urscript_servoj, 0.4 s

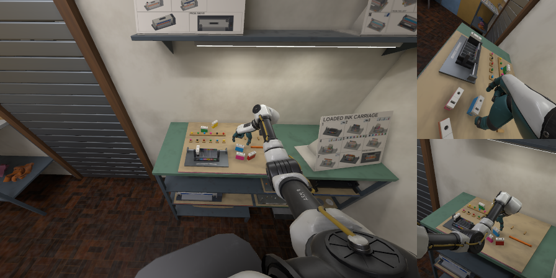R joints 45 29 58 55 -89 -64, 572 -393 83, 0 0 -100, 60 80 0, 44, tips 15 6 124, 15 87 125, 7 43 74, -10 40 66, -21 39 60. Torso joints 398. Base. Camera 77 -30 665, 69 -22 -69, -31 -95 0
servoj([0.7865, 0.4993, 1.0079, 0.9513, -1.5584, -1.1161])
rq_move(139)
set_thumb([0.015, 0.006, 0.124])
set_index([0.015, 0.087, 0.125])
set_middle([0.007, 0.043, 0.074])
set_ring([-0.010, 0.040, 0.066])
set_little([-0.021, 0.039, 0.060])
set_torso([0.398])
set_base([0.000, 0.000, 0.0000])

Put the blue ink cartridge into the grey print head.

servoj([0.7574, 0.4935, 1.0062, 0.9427, -1.5075, -1.0922])
rq_move(161)
set_thumb([0.015, 0.012, 0.124])
set_index([0.015, 0.082, 0.125])
set_little([-0.022, 0.039, 0.059])
set_base([0.000, 0.000, 0.0002])
